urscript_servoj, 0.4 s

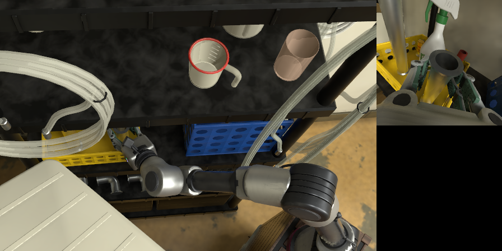R joints -20 24 115 -116 37 139, 965 63 163, 87 -26 -43, -29 -96 0, 49. Camera 592 395 1458, 16 -34 -93, -78 -62 9
servoj([-0.3441, 0.4139, 2.0067, -2.0277, 0.6467, 2.4252])
rq_move(145)

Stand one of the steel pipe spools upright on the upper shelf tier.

servoj([-0.3395, 0.4055, 1.9981, -2.0118, 0.6360, 2.4012])
rq_move(167)
